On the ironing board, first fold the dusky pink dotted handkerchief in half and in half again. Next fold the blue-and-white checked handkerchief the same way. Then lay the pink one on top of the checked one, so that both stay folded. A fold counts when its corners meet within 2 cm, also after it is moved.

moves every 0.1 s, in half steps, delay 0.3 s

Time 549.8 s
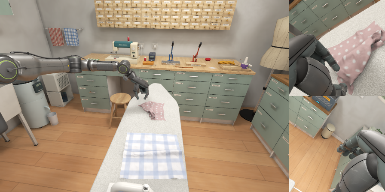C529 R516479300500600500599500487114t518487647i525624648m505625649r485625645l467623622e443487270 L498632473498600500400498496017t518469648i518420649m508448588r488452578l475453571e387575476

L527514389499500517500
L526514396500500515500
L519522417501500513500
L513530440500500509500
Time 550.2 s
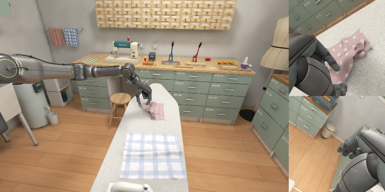C529 R516479299500600500599500487114t518487647i525624648m505625649r485625645l467623622e442487270 L502635458491600500401491496017t518469648i518420649m508448588r488452578l475453571e396587470

L506536468
L500538485
L498534495
L497530497
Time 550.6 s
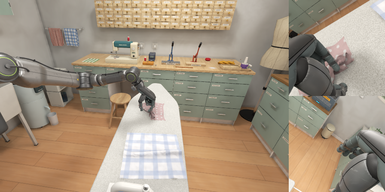C529 R516479299500600500599500487114t518487647i525624648m505625649r485625645l467623622e442487270 L506638444483599499401483496017t518469648i518420649m508448588r488452578l475453571e406598460

L496518498
L495510498
L481502494
L465500491
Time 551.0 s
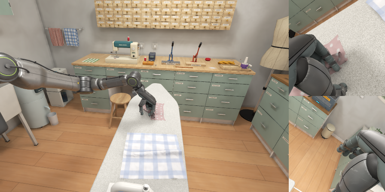C529 R516479300500600500599500487114t518487647i525624648m505625649r485625645l467623622e442487270 L506644443482598499402482496017t518469648i518420649m508448588r488452578l475453571e407602457

L450500489
L442500487i500501500
L438500488
L438500488
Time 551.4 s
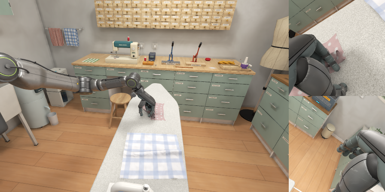C529 R516479299500600500599500487114t518487647i525624648m505625649r485625645l467623622e442487270 L504645442483599499402483496017t518469648i518420649m508448588r488452578l475453571e405603458

L438500488
L437500490
L436500491i500501500
L437500494
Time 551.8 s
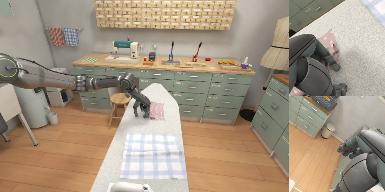C529 R516479299500600500599500487114t518487647i525624648m505625649r485625645l467623622e442487270 L496645440483599500402483496017t518469648i518420649m508448588r488452578l475453571e398601462

L436500496
L437500494
L439500495i500502500
L443496495
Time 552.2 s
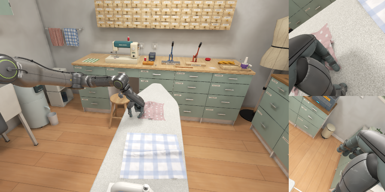C529 R516479299500600500599500487114t518487647i525624648m505625649r485625645l467623622e442487270 L487645439483599500401483496017t518469648i518420649m508448588r488452578l475453571e390598466

L457482498
L475466502
L492454518501498498500i499500500
L505452539501496494500i500499500
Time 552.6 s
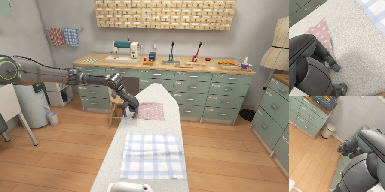C529 R516479299500600500599500487114t518487647i525624648m505625649r485625645l467623622e442487270 L478645438483599500401483496017t518469648i518421649m508448588r488452578l475453571e382593471

L512456571500494489500
L520460598501492483500
L523464617502490481500
L525464622503490479500
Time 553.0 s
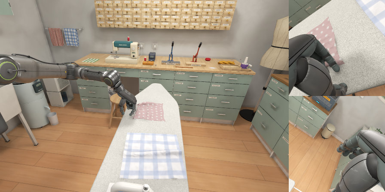C529 R516479299500600500599500487114t518487647i525624648m505625649r485625645l467623622e442487270 L476640440484599500401484495017t518469648i518421649m508448588r488452578l475453571e380583475

L521468610502490481500
L517472591503492484500
L510482557
L504488530
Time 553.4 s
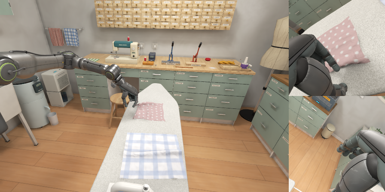C529 R516479300500600500599500487114t518487647i525624648m505625649r485625645l467623622e442487270 L480635457492600499401492490017t518469648i518421649m508448588r488452578l475453571e376566480

hold
L497496503501500498500
L496496498
hold
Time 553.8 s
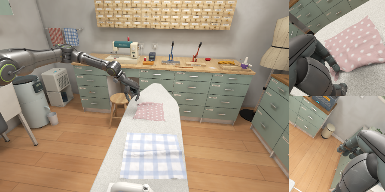C529 R516479299500600500599500487114t518487647i525624648m505625649r485625645l467623622e442487270 L483632468499600500401499487017t518469648i518421649m508448588r488452578l475453571e375557481

L498498499500498500500
L502504514499492506500
L510512531496486514500
L516520549495478522500
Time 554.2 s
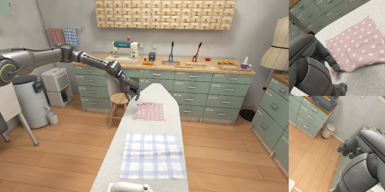C529 R516479299500600500599500487114t518487647i525624648m505625649r485625645l467623622e442487270 L483632469500600500401500487017t518469648i518421649m508448588r488452578l475453571e375557481

L520528555495474526500
L517536547496476524500
L510540531497482516500
L503542517
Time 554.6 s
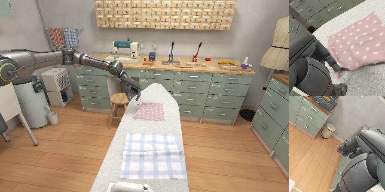C529 R516479299500600500599500487114t518487647i525624648m505625649r485625645l467623622e442487270 L484633473494600499402494481017t518469648i518421649m508448588r488452578l475453571e377563480

L499540506
L497536501
L498530499502500501500
L496520498
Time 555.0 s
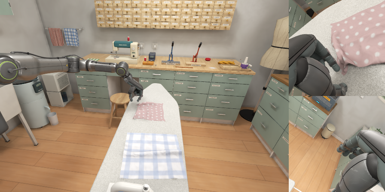C529 R516479300500600500599500487114t518487647i525624648m505625649r485625645l467623622e443488270 L486640479484599495406483471017t518469648i518421649m508448588r488452578l475453571e384575477

L497510501
L493502512
L484500526
L479500539i499498500
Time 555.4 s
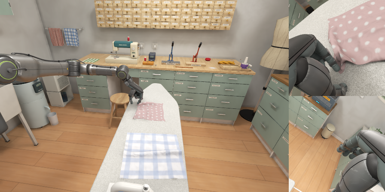C529 R516479299500600500599500487114t518487647i525624648m505625649r485625645l467623622e443488269 L486645479483598495406482470017t518469648i518421649m508448588r488452578l475453571e384580475

L475500546
L474498548
L473498547
L472498544i499497501
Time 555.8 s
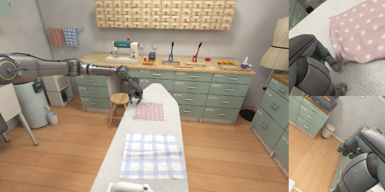C529 R516479299500600500599500487114t518487647i525624648m505625649r485625645l467623622e442487270 L485645482483598495406483471016t518469648i518422649m508448588r488452578l475453571e383579476

L473496541
L478482530
L486468518500498500500
L494456508501494498500
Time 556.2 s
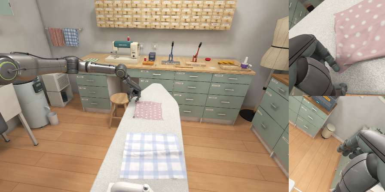C529 R516479299500600500599500487114t518487647i525624648m505625649r485625645l467623622e442487270 L481645489483598495406483471017t518469648i518421649m508448588r488452578l475453571e381575477

L499454502502488495500i500501500
L502458501507478490500
L504462500508468486500
L506466501510462483500
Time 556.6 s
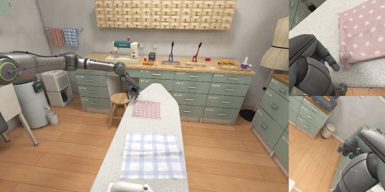C529 R516479300500600500599500487114t518487647i525624648m505625649r485625645l467623622e442487270 L479642493483598495406483470018t518469648i518419650m508448588r488452578l475453571e379569479

L507468499509458480500
L506472501508462482500
L504476500506468485500
L503484499504480491500
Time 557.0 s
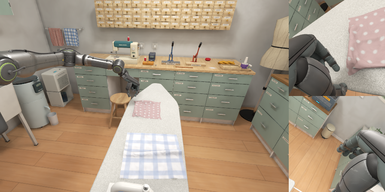C529 R516479299500600500599500487114t518487647i525624648m505625649r485625645l467623622e443487269 L480637494490599497411490456017t518469648i518420650m508448588r488452578l475453571e377563480

hold
hold
hold
L496496498
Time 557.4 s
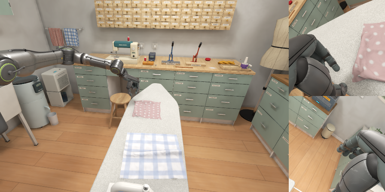C529 R516479299500600500599500487114t518487647i525624648m505625649r485625645l467623622e442487270 L482633494499600500420499440017t518469648i518420650m508448588r488452578l475453571e376561481

hold
L500496496503500499500t500502501i500498500
L512498479505504502500
L527502455513510506500
L548504425520516509500
L566508400527520512500
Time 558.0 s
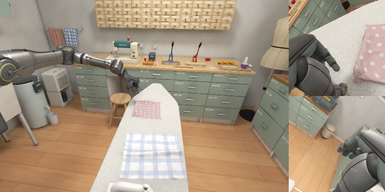C529 R516479299500600500599500487114t518487647i525624648m505625649r485625645l467623622e442487270 L482633494499600500421500439018t518469648i518420650m508448588r488452578l475453571e376561481

L580508384533522515500
L585508378535524515500
L586508374535526515500
L585508373535526515500
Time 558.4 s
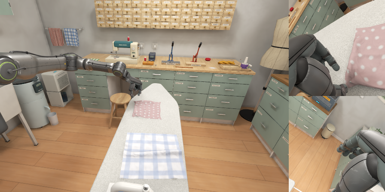C529 R516479299500600500599500487114t518487647i525624648m505625649r485625645l467623622e442487270 L488634486496600509417501445020t518471649i518418650m508448588r488452578l475453571e382574477

L583510373535526515500
L582510374535524515500
L581510376535524515500
L579510382535524515500
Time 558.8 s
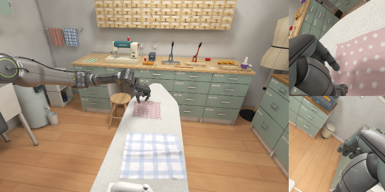C529 R516479299500600500599500487114t518487647i525624648m505625649r485625645l467623622e442487270 L502636468490596527410503457020t518471649i518418650m508448588r488452578l475453571e400599462

L568508397529522513500
L552506418524518511500
L532502448
L514500473
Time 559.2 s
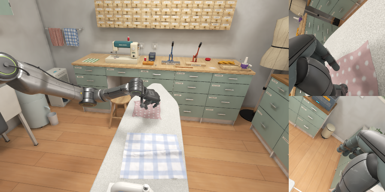C529 R516479299500600500599500487114t518487647i525624648m505625649r485625645l467623622e442487270 L515637451487588546405502469020t518471649i518418650m508448588r488452578l475453571e418616439

L502498490504502500500
hold
hold
L499498497500500500500
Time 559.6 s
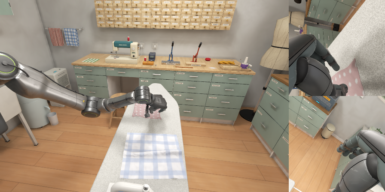C529 R516479299500600500599500487114t518487647i525624648m505625649r485625645l467623622e442487270 L522638441486582555403499477020t518471649i518418650m508448588r488452578l475453571e426621425

hold
hold
L496512498501500498500
L493526495i500499500
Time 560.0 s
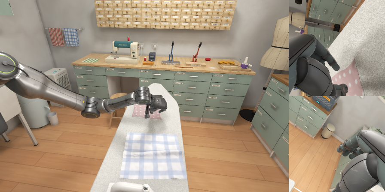C529 R516479300500600500599500487114t518487647i525624648m505625649r485625645l467623622e442487270 L522638441487582556403500477020t518471649i518418650m508448588r488452578l475453571e426622424

L493536495501502498500
L493536495
L497532497
L496528498
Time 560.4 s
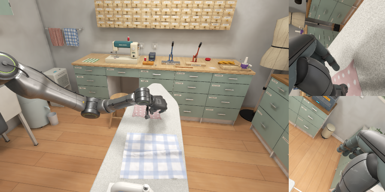C529 R516479299500600500599500487114t518487647i525624648m505625649r485625645l467623622e442487270 L522640440487582556403500477020t518471649i518418650m508448588r488452578l475453571e425622424

L498518499
hold
hold
Lt501501499
